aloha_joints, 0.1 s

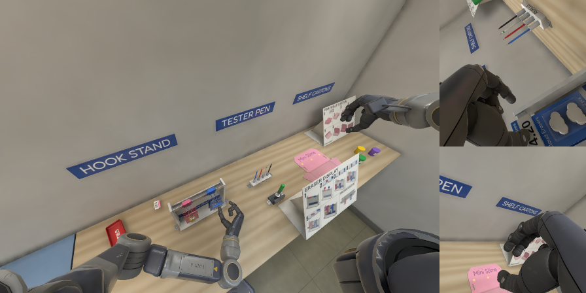R joints 97 88 -60 110 74 -69 28, 451 -443 554, 33 -7 -94, 91 -23 33, 27, tips 16 26 124, 23 67 126, 7 67 125, -10 40 66, -21 39 59. L joints 6 24 -114 77 -59 -85 23, 378 -58 175, 90 41 -14, -41 91 6, 25, tips 15 -19 124, 15 -74 126, 6 -43 74, -10 -40 66, -21 -39 60. Torso joints 787. Base. Camera 110 -10 831, 70 -6 -71, -8 -100 0
[0.111, 0.424, -1.986, 1.352, -1.030, -1.480, 0.398, 0.26, 0.015, -0.019, 0.124, 0.015, -0.074, 0.126, 0.006, -0.043, 0.074, -0.010, -0.040, 0.066, -0.021, -0.039, 0.060, 1.685, 1.544, -1.039, 1.928, 1.283, -1.196, 0.493, 0.28, 0.016, 0.026, 0.124, 0.023, 0.067, 0.126, 0.007, 0.067, 0.125, -0.010, 0.040, 0.066, -0.021, 0.039, 0.059, 0.787, 0.000, 0.000, 0.000]

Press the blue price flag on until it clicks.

[0.146, 0.450, -2.005, 1.358, -1.014, -1.456, 0.406, 0.26, 0.015, -0.019, 0.125, 0.015, -0.074, 0.126, 0.006, -0.044, 0.073, -0.010, -0.040, 0.066, -0.021, -0.039, 0.060, 1.677, 1.547, -1.043, 1.925, 1.278, -1.196, 0.498, 0.27, 0.016, 0.025, 0.124, 0.023, 0.067, 0.126, 0.007, 0.068, 0.125, -0.010, 0.040, 0.065, -0.022, 0.039, 0.059, 0.787, 0.000, 0.000, 0.000]
